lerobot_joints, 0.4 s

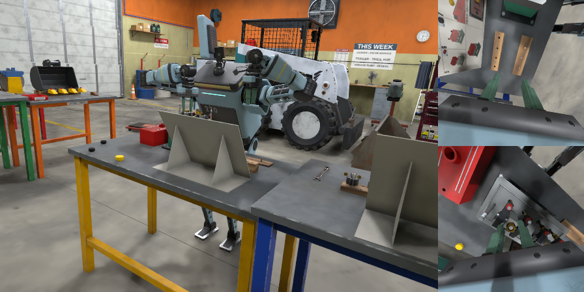R joints 128 17 -76 112 103 -102 -132, 389 -22 1008, 0 1 -100, -75 66 0, 29. L joints 149 71 -84 116 115 -115 -38, 382 360 1097, 0 1 -100, -100 0 0, 46. Torso joints 363. Base. Camera 1659 1011 1269, -81 -52 -27, -55 83 6
{"right_j1.pos": 127.6, "right_j2.pos": 17.3, "right_j3.pos": -75.7, "right_j4.pos": 111.6, "right_j5.pos": 102.8, "right_j6.pos": -102.2, "right_j7.pos": -132.3, "right_grip.pos": 26, "left_j1.pos": 149.1, "left_j2.pos": 70.6, "left_j3.pos": -83.6, "left_j4.pos": 116.1, "left_j5.pos": 115.0, "left_j6.pos": -115.4, "left_j7.pos": -38.2, "left_grip.pos": 41, "t1.pos": 363.2, "forward.pos": 0.0, "left.pos": 0.0, "turn_left.pos": 0.0}

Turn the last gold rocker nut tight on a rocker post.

{"right_j1.pos": 127.6, "right_j2.pos": 17.1, "right_j3.pos": -75.8, "right_j4.pos": 111.2, "right_j5.pos": 103.1, "right_j6.pos": -102.5, "right_j7.pos": -132.3, "right_grip.pos": 0, "left_j1.pos": 149.1, "left_j2.pos": 70.6, "left_j3.pos": -83.6, "left_j4.pos": 116.1, "left_j5.pos": 115.0, "left_j6.pos": -115.4, "left_j7.pos": -38.2, "left_grip.pos": 41, "t1.pos": 363.2, "forward.pos": 0.0, "left.pos": 0.0, "turn_left.pos": 0.0}
